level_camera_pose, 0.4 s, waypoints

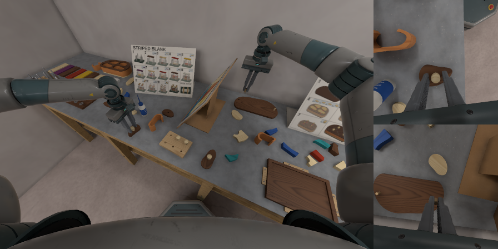R 346 440 610, 0 100 0, -91 0 42, 8. L -300 550 407, 0 100 0, -37 0 -93, 32. Base. Head 0 52. Camera 578, 0 79 62, 100 0 0
R586610403500600500409500542008 L425637352500600500463500407032 B500500500 E500500

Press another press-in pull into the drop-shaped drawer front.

R586610403500600500409500542000 L432625349498600501443500418032
